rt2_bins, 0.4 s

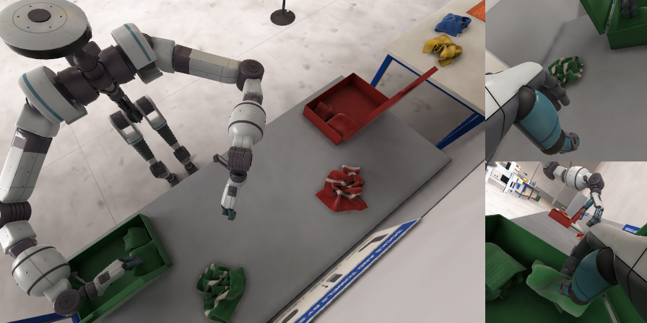R 689 -339 909, 1 48 -88, 2 88 48, 5, tips 22 45 152, 27 71 154, 6 69 155. L 764 146 1016, 0 0 -100, -63 77 0, 55, tips 21 -20 153, 30 -95 154, 6 -96 155. Base. Camera 1037 82 1988, -38 20 -90, 60 80 -7

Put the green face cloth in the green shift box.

0 128 122 126 124 127 128 255 128 128 128 128 128 128 128 128 128 128 128 128 128 128 128 136 128 128 128 128 128 128 128 128 128 128 128 128
